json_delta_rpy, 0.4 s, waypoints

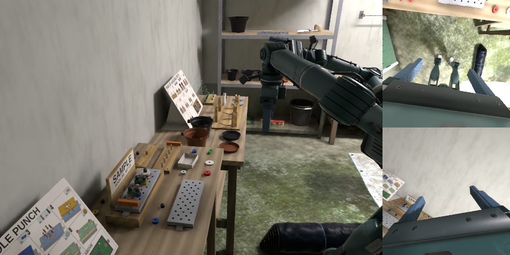R 489 -313 557, 89 41 21, 18 -72 67, 110. L 460 83 408, 0 0 -100, 0 -100 0, 110. Base. Camera 397 1006 781, 30 -87 -40, -95 -32 -2

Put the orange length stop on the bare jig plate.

{"right": {"position": {"x": 31.0, "y": 62.5, "z": -119.7}, "rotation": {"roll": 27.2, "pitch": 36.5, "yaw": 17.2}}, "left": {"position": {"x": 0.2, "y": 0.0, "z": -0.2}}}
